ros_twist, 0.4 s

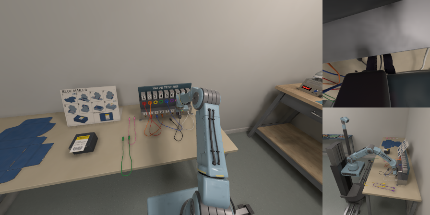R 718 -97 45, 26 0 -96, 0 -100 0, 13. Base. Camera 26 170 671, 78 -14 -61, -17 -99 0

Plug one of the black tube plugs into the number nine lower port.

twist: {linear: {x: -0.002, y: 0.001, z: 0.003}, angular: {x: 0.00, y: 0.00, z: 0.00}}
gripper: {position: 0.026}
cmd_vel: {linear: {x: 0.000, y: 0.000}, angular: {z: 0.000}}
